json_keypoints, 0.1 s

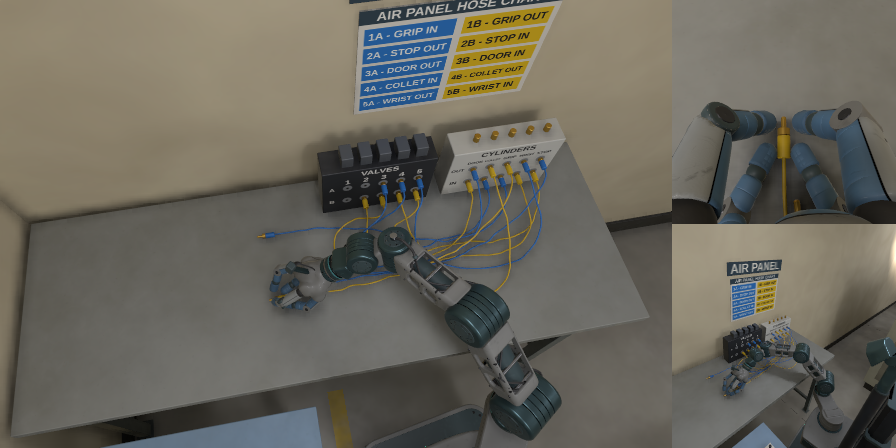R 608 311 29, 12 72 -68, 61 -59 -52, 28, tips 0 -23 158, 24 0 157, 0 23 158, -24 0 158. Base. Camera 176 332 1226, 43 -16 -89, -33 -94 1
{"arm": {"points": [594.2, 224.7, 110.3, 593.8, 325.6, 41.1, 623.2, 297.2, 16.1], "thumb": [0.0, -23.4, 157.7], "index": [24.1, 0.0, 157.2], "middle": [0.0, 23.5, 157.5], "ring": [-23.6, 0.0, 157.5]}, "base": [0.0, 0.0, 0.000]}

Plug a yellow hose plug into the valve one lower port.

{"arm": {"points": [594.2, 224.9, 107.1, 596.4, 323.4, 35.7, 620.9, 299.8, 15.0], "thumb": [0.0, -18.5, 157.6], "index": [20.1, 0.0, 157.2], "middle": [0.0, 18.5, 157.5], "ring": [-18.6, 0.0, 157.5]}, "base": [-0.1, 0.0, 0.000]}
